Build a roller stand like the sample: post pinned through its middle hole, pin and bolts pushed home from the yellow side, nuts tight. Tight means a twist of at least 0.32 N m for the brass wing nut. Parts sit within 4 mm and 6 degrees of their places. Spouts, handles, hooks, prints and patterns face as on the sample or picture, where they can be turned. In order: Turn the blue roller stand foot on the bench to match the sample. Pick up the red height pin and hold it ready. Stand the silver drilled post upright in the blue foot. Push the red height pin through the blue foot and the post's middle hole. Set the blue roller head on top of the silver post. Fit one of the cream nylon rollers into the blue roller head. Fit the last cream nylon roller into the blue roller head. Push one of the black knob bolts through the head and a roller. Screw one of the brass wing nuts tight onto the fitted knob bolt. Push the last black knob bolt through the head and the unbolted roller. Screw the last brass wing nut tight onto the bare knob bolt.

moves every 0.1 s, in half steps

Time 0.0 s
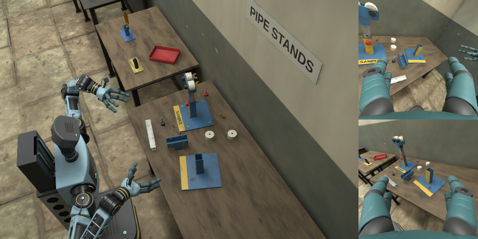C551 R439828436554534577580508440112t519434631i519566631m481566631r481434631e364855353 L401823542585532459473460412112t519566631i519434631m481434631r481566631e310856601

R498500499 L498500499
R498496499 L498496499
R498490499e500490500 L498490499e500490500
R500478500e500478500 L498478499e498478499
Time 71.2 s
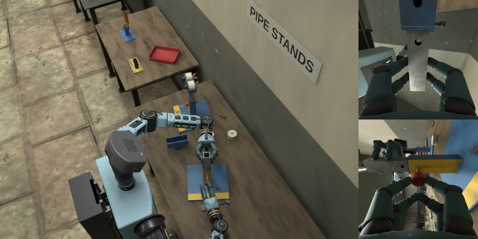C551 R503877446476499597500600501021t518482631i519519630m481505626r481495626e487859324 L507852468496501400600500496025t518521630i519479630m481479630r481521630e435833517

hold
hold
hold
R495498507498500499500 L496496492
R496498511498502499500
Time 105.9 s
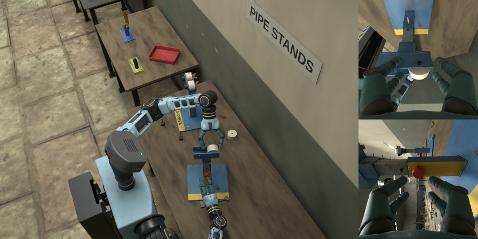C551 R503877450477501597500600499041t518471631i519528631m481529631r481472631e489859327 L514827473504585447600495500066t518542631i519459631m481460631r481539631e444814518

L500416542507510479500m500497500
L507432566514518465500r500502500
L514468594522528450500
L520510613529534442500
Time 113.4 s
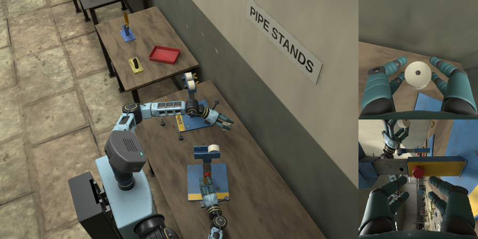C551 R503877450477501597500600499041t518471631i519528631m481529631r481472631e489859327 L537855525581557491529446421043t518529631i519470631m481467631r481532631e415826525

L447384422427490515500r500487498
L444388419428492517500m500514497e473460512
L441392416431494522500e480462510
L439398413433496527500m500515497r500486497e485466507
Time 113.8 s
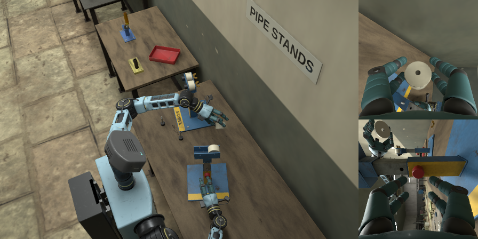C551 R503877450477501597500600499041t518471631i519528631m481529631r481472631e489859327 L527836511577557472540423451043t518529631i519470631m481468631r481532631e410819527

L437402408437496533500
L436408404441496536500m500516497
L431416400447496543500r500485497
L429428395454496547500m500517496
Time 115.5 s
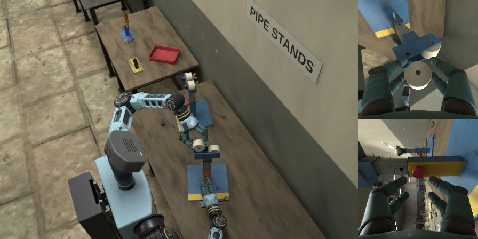C551 R503877450477501597500600499041t518471631i519528631m481529631r481472631e489859327 L500821471544572446586449501041t518529631i519472630m481468631r481532631e411812528

L499504497r500480495
L501510498499500502500i500496501m500523494
L503516497501500503500i500495501r500479495
L503520497
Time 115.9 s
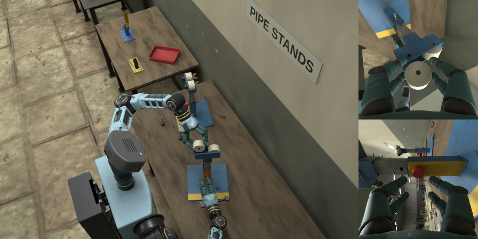C551 R503877450477501597500600499041t518471631i519528631m481529631r481472631e489859327 L500823471543573446586450501043t518529631i519470631m481468631r481532631e411812528

L501516496i500496501m500524494
L499512497i500497501r500478495
L497510497
Li500499500m500524493r500477494
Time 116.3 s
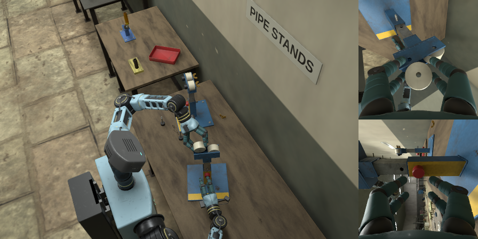C551 R503877450477501597500600499041t518471631i519528631m481529631r481472631e489859327 L500825471543573447586450501046t518529631i519468632m481469631r481532631e410813528

Lm500524493
L501504496i500501500m500524493r500476494
hold
Lr500474493
Li500502500m500524493
Lr500473493
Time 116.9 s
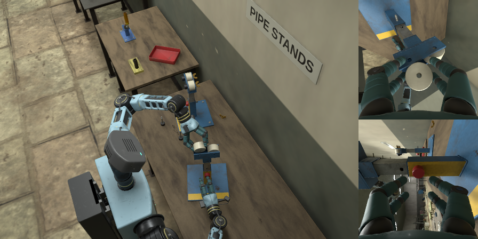C551 R503877450477501597500600499041t518471631i519528631m481529631r481472631e489859327 L500826471543573447586450500045t518529631i519468631m481470631r481533631e410813528

L501494496i500503499
L501488496r500472492
L499482496i500503500
L499478497i500503500r500471492
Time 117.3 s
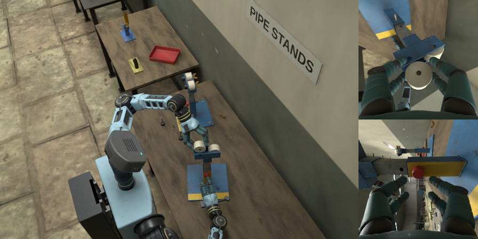C551 R503877450477501597500600499041t518471631i519528631m481529631r481472631e489859327 L500824471543573447586450501043t518529631i519470631m481469631r481533631e411813528

L497482497i500502500m500525493r500471491
hold
Lr500471491
Lm500526493r500471491
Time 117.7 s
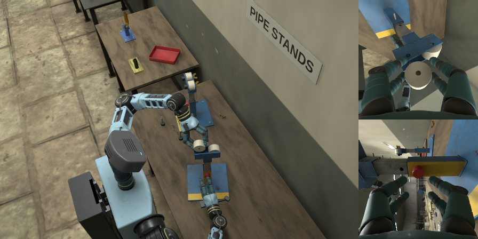C551 R503877450477501597500600499041t518471631i519528631m481529631r481472631e489859327 L500822471543573447586450501042t518529631i519471631m481469631r481532631e412812528

Lr500470491
Li500500501m500527493
L499500497498498499500i500499500
L499504496496496501500m500528492
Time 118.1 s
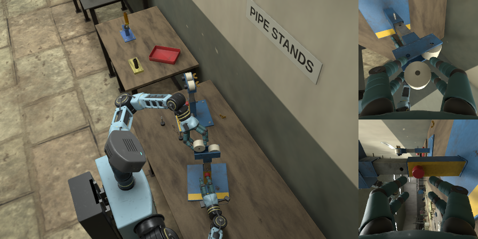C551 R503877450477501597500600499041t518471631i519528631m481529631r481472631e489859327 L500822471543572446586449501042t518529631i519471631m481467632r481530631e411812528

L499508496496496501500m500529492r500471490
L498512495496496501500m500529491
L498512495496496501500m500530491
L498512495r500470490
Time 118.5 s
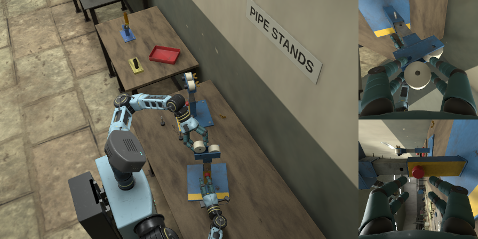C551 R503877450477501597500600499041t518471631i519528631m481529631r481472631e489859327 L500824471544571446586450505042t518529631i519471631m481468632r481530631e410812528

L499512497m500531490
L499510496i500498501
L499508496m500531490
Li500498501m500531489
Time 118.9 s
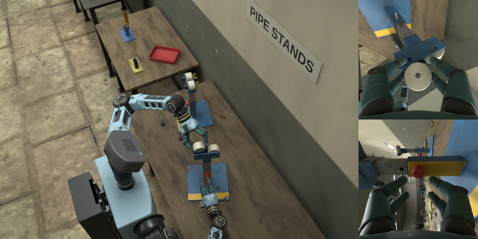C551 R503877450477501597500600499041t518471631i519528631m481529631r481472631e489859327 L500825471544571445587450505043t518529631i519471631m481468631r481531631e409813528

L502506494m500532489
hold
hold
Lr500468489
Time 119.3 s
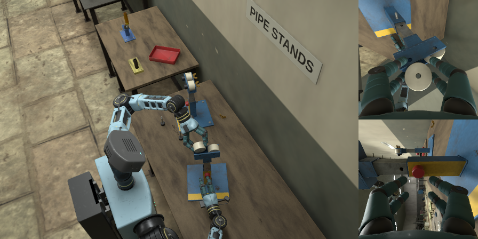C551 R503877450477501597500600499041t518471631i519528631m481529631r481472631e489859327 L500826471544571445587450505042t518529631i519471631m481469631r481532631e409813528

Lm500532489
Li500497501r500467489
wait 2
Lm500533488
Lr500466488
hold
Li500496501
Lr500465488
Lm500534488
hold
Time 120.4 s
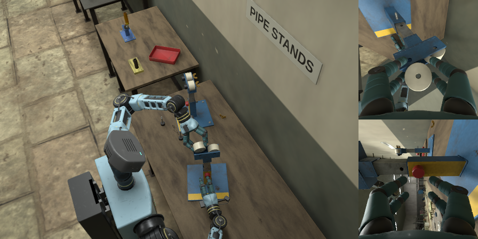C551 R503877450477501597500600499041t518471631i519528631m481529631r481472631e489859327 L500826471544571446587450505043t518529631i519471631m481469631r481532631e409813528

L502500494r500465487
L502494494r500464487
L502488494m500535487
L500482494
L498480493
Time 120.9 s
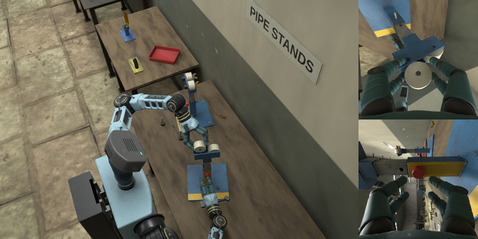C551 R503877450477501597500600499041t518471631i519528631m481529631r481472631e489859327 L500824471544571445587450505046t518529631i519467632m481469631r481531631e410813528

Lr500463487
Li500501500r500463486
Li500502500m500536487
Li500503499
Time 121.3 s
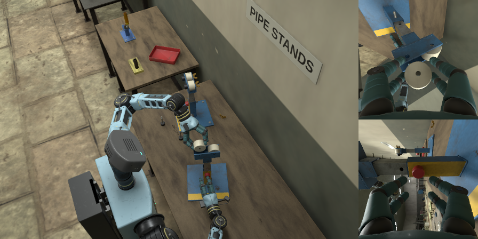C551 R503877450477501597500600499041t518471631i519528631m481529631r481472631e489859327 L500823471544571446587450505047t518529631i519467632m481469631r481531631e410812528

hold
Li500504499m500536486r500462486
Lm500537486
Li500504500
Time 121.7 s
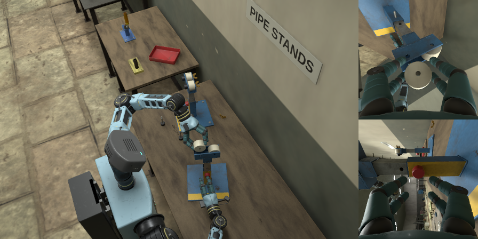C551 R503877450477501597500600499041t518471631i519528631m481529631r481472631e489859327 L500823471544571445587450505045t518529631i519469631m481469631r481531631e410812528

Lr500462485
hold
Li500503500m500538485r500461485
hold
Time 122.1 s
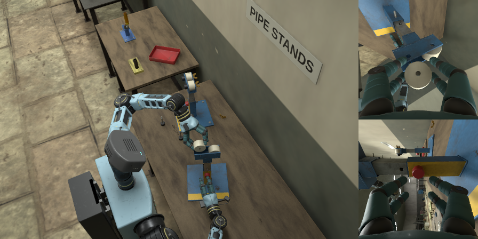C551 R503877450477501597500600499041t518471631i519528631m481529631r481472631e489859327 L500823471544571445587450505043t518529631i519470631m481469631r481531631e410812528

hold
hold
Lr500461484
L499500496498502499500i500501500m500539485r500460484
L498504493496502499500
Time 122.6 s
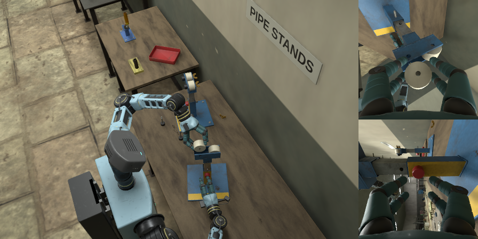C551 R503877450477501597500600499041t518471631i519528631m481529631r481472631e489859327 L500823471544571445587450505042t518529631i519471631m481469631r481531631e410812528

L498508493494502498500
L498512493m500539484
L501514492i500499500
L501512492498502499500i500498501
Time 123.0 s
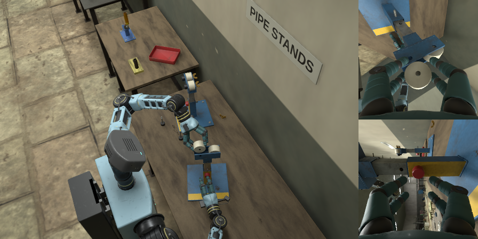C551 R503877450477501597500600499041t518471631i519528631m481529631r481472631e489859327 L500825471544569443586450505040t518529631i519474630m481469631r481531631e409813528

L501512492i500497501m500540484
L499510491i500496501
Li500496501
Li500495501
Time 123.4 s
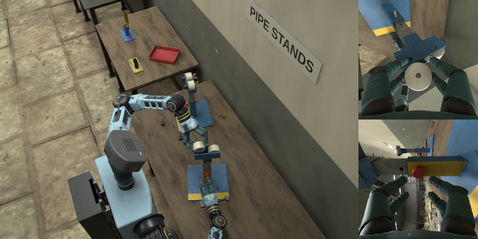C551 R503877450477501597500600499041t518471631i519528631m481529631r481472631e489859327 L500825471544569443586449505040t518529631i519473630m481469631r481531631e409813528

L501506492
Li500494501
Li500494502
Li500493502
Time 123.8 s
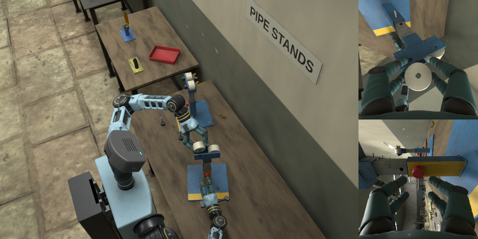C551 R503877450477501597500600499041t518471631i519528631m481529631r481472631e489859327 L500825471544569443586450505041t518529631i519472631m481469631r481531631e409813528

hold
hold
Li500493501
hold
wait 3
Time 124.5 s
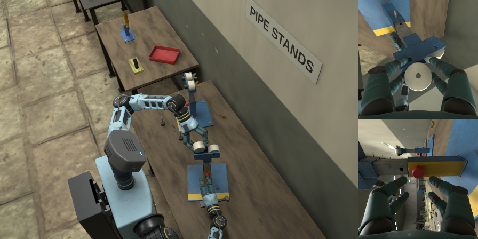C551 R503877450477501597500600499041t518471631i519528631m481529631r481472631e489859327 L500825471544569443586449505043t518529631i519471631m481469631r481531631e409813528

hold
Li500493501
hold
hold
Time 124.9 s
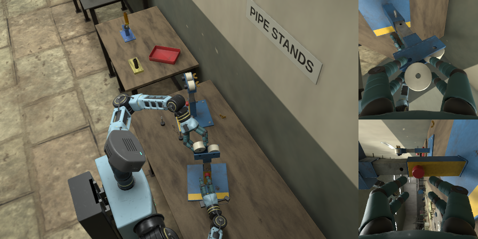C551 R503877450477501597500600499041t518471631i519528631m481529631r481472631e489859327 L500825471544569443586449504043t518529631i519471631m481469631r481531631e409813528

hold
hold
Li500493501
hold
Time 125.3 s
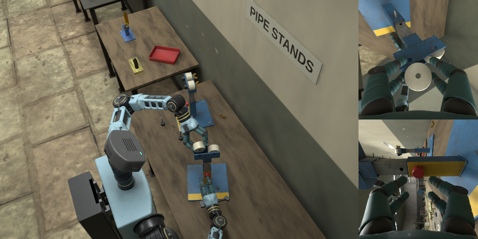C551 R503877450477501597500600499041t518471631i519528631m481529631r481472631e489859327 L500825471544569443586449504043t518529631i519471631m481469631r481531631e409813528

hold
Li500492502
hold
hold
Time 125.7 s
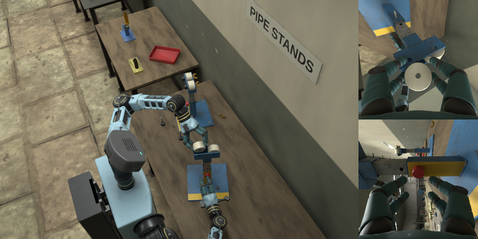C551 R503877450477501597500600499041t518471631i519528631m481529631r481472631e489859327 L500825471544569443586449504043t518529631i519470632m481469631r481531631e409813528

Li500493501
hold
L501500490
L501492490
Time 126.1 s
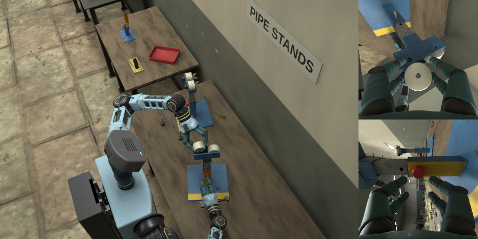C551 R503877450477501597500600499041t518471631i519528631m481529631r481472631e489859327 L500825471544569443586450504045t518529631i519469632m481469631r481531631e409813528

L500484489
L500480489
L497482490i500498500
L497488490i500501500
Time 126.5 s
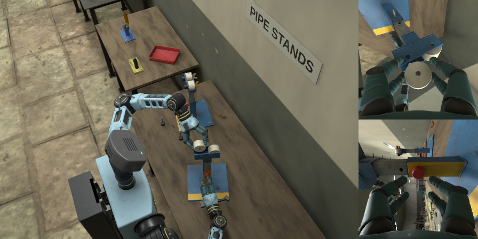C551 R503877450477501597500600499041t518471631i519528631m481529631r481472631e489859327 L500823471544569443586449504050t518529631i519463632m481469631r481531631e410813528

Li500503500
Li500504499
Li500505499
Li500506499
Li500506500
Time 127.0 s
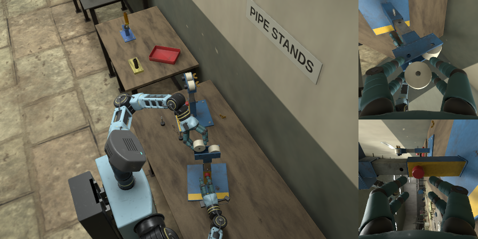C551 R503877450477501597500600499041t518471631i519528631m481529631r481472631e489859327 L500823471544569443586449504047t518529631i519466631m481469631r481531631e410813528

Li500507500
Li500507500
Li500507500
Li500507499
hold
